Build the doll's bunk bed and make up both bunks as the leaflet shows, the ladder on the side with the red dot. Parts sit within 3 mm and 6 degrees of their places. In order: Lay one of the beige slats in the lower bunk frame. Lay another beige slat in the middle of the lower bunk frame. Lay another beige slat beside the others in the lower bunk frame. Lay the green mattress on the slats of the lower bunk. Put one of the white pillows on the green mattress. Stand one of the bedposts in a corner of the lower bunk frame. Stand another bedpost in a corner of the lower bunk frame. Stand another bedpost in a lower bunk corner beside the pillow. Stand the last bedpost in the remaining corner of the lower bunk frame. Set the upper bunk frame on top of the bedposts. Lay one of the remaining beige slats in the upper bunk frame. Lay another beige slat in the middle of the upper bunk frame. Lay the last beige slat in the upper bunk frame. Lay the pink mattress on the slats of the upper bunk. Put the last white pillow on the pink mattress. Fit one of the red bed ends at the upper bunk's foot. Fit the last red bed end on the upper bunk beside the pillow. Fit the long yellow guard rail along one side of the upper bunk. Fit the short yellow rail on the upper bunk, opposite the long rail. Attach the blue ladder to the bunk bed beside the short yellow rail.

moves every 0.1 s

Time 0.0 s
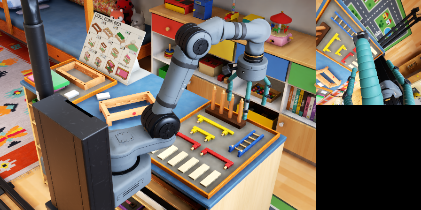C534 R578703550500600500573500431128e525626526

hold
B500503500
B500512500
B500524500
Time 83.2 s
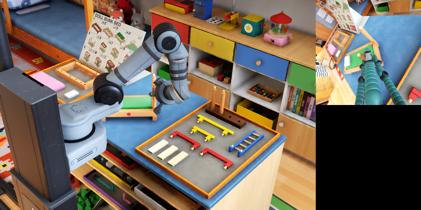C534 R496740635468551580593499538026e506645574

R500505500
R500505500500501500500
R500505500
R500505499
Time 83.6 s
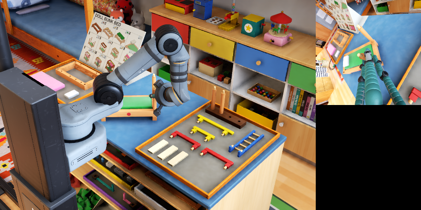C534 R496743635469551580593499537026e507647574

R500504500
R500502500
hold
hold
R500501500500500500515
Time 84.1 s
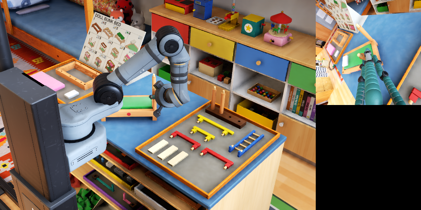C534 R496743635469551580593499537026e508648574

hold
hold
hold
hold
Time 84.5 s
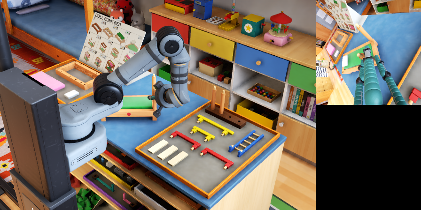C534 R496744635469551580593499537041e508648574

hold
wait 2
R503493492
R506485484
R507480480
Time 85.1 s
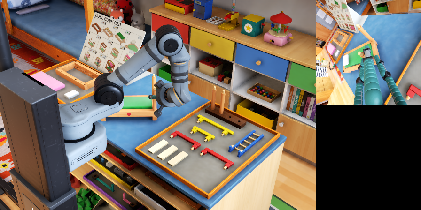C534 R497741632469551580593499537041e507645571

R508477482
R512469490500503500500
R519464499500508500500
R533475504501515501500
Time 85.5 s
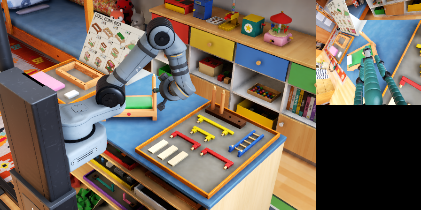C534 R503728627474551582595499531041e499635565

R548491506501522501500
R557500506501525500500
R557501506501526500500
R556501505501527500500
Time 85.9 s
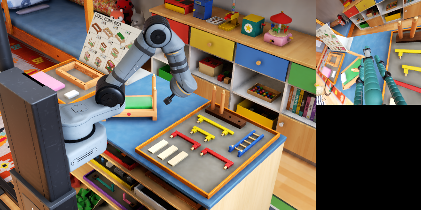C534 R525726630503551586600500497041e497635565

R556501505501527500500
R556502504500526500500
R556502504500526499500
R556503504500527499500
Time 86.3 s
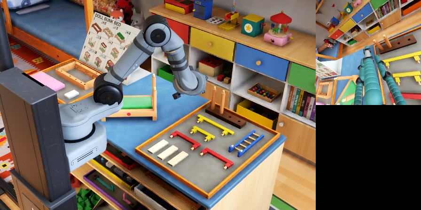C534 R550726632535550579592500460041e497636570

R553508504500526500500
R543521503500522500500
R532534501500517499500
R517535500500510499500
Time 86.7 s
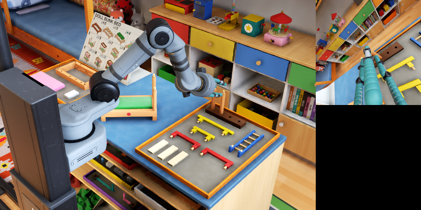C534 R569735634557550565575501434041e501645580

R505529500
R500517500
R500508499
hold
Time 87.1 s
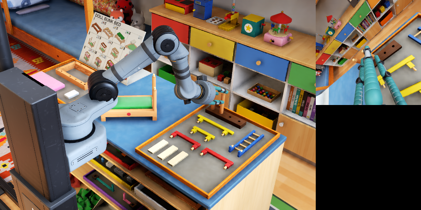C534 R570743633560549563572500431041e505651582

hold
hold
R504507505
R508514510499499501500
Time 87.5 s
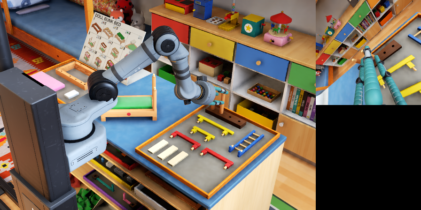C534 R571744634560550563572500431041e505652583

R510517512
R510514510
R507510507
R504507504
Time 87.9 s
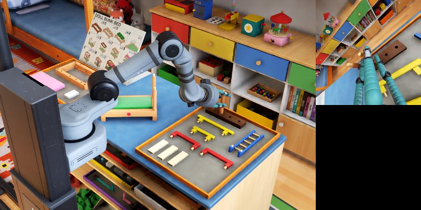C534 R575750639559551563573500432041e509658586

R502503502
hold
R500500500
R500500500500500500476
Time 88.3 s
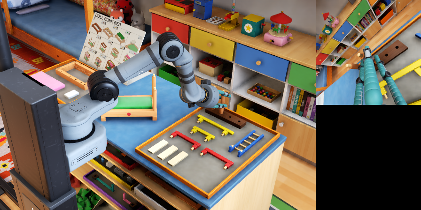C534 R575751639559551563573500432041e509659587

hold
hold
hold
hold
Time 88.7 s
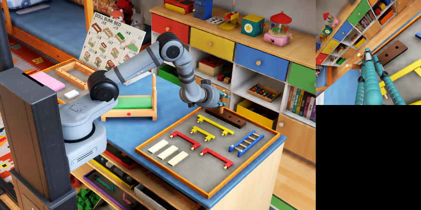C534 R575751639559551563573500432027e509659587

hold
hold
hold
R500490500
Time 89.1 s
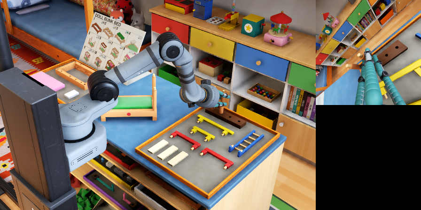C534 R575751639559551563573500432026e509659587

R500479500
R499468500500500500500
R500460500
R500455500
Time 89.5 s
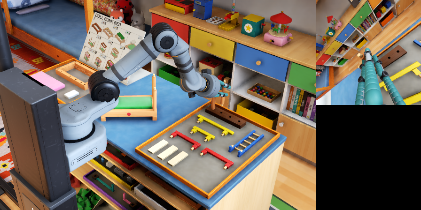C534 R575736639559551563573500431026e503649585

R500452500
R500452500
R500454500
R501463500
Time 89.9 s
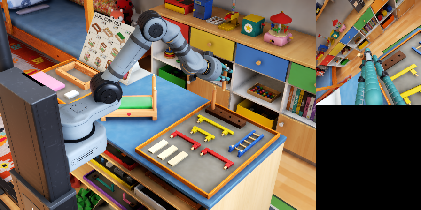C534 R575715639559551563573500431026e493636580

R501473500
R501486501501500499500
hold
R500500501
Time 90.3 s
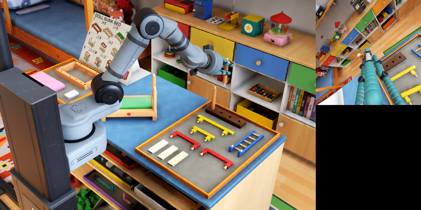C534 R575710639559550563573500431026e490633579

hold
hold
B501506500
R500500500 B501517500
B500529500
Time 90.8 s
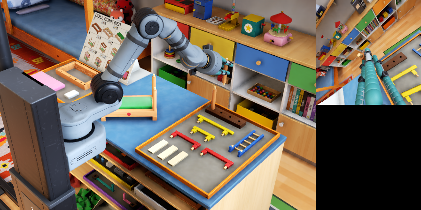C534 R574710641559550563573500431026e488633581

B500540500
B500549500
B500556499
B500561499
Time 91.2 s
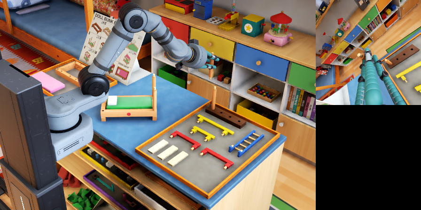C534 R559710655559550563573500431026e473633595

B500564500
B500565500
B500563500
B500559500
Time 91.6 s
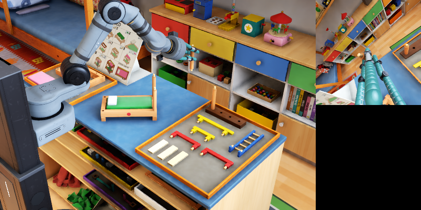C534 R538710675560550563573500431026e453633614

B500553500
B500545499
B500535500
B500524500
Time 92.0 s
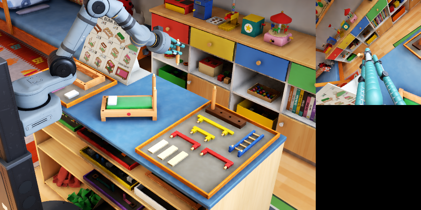C534 R523710689560550563573500431026e438633628

B500513500
hold
hold
hold
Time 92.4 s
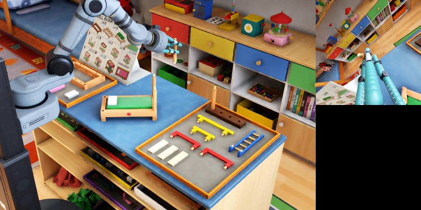C534 R521710690560550563572500431026e435633630

R499500500500499500500
R499500501
hold
hold
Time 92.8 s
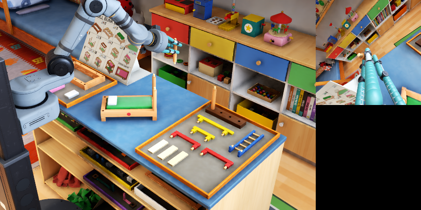C534 R521710691559550563573500432026e436633630

hold
hold
R487504496500494500500
R473508493500486500500
R462510489500480500500
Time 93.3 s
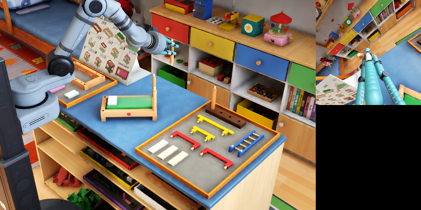C534 R515712689553550568579499439026e436632627

R454513487500476500500
R450515486500474501500
R449515486500474501500
R448515485500474501500
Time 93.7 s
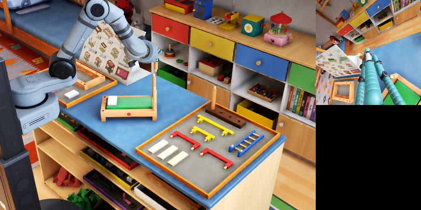C534 R495717683526550583595499470026e441632617

R448515485500473501500
R449515485500473501500
R449515484500474501500
R448514484500474500500
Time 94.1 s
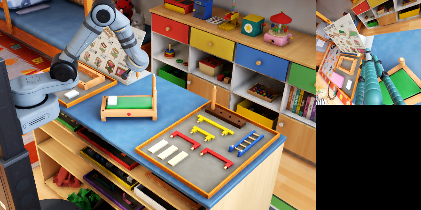C534 R472724676493550587600500508026e448635610

R448514484499474500500
R448515484499474500500
R449515484499474501500
R450516483499474501500
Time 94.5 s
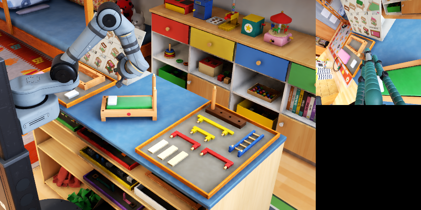C534 R450730669462550578590500544026e453639609

R453516483499476500500
R466517488500483500500
R481517494500490500500
R491512497499495500500
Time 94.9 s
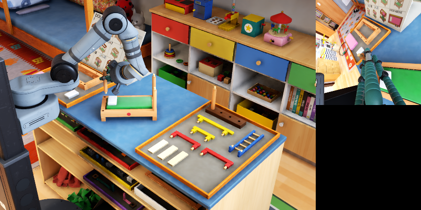C534 R436737664443549566576500565026e458645612

R496506499499497500500
R498502500
R499501500
hold
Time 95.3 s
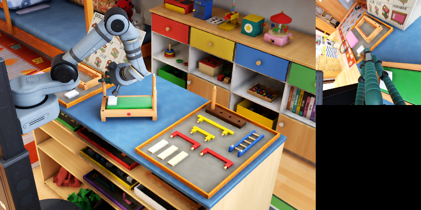C534 R434738664441550564574500567026e459646613

hold
hold
R500501499500500499500
R500502498500500498500
R500503498
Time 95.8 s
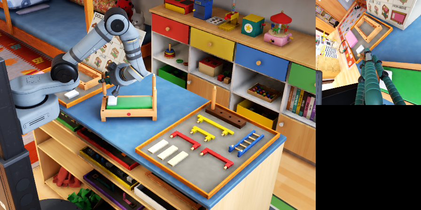C534 R434739663442551564574499567026e459645613

R500505499
R500506500
R500505500
R500505500
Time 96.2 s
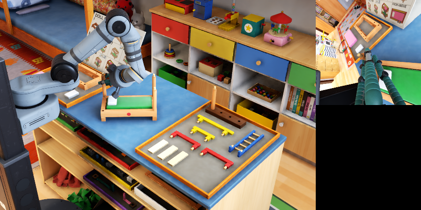C534 R434741663442551564574499567026e460647613

R500505500
R500505500
R500505500
hold
